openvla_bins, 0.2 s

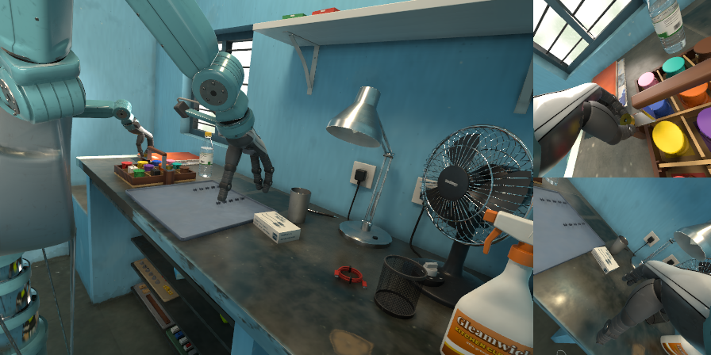R -46 25 551, -13 96 25, 60 -13 79, 96, tips 15 -12 123, 21 106 124, 4 106 125. L -572 -112 1276, -13 96 26, -40 19 -90, 16, tips 19 -32 123, 21 -66 125, 4 -60 124. Base. Camera 376, 13 -96 -25

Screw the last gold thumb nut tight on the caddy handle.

128 128 128 128 128 128 255 128 128 128 128 128 128 128 128 128 128 128 129 124 160 138 3 128 123 126 128 132 126 128 129 127 128 128 128
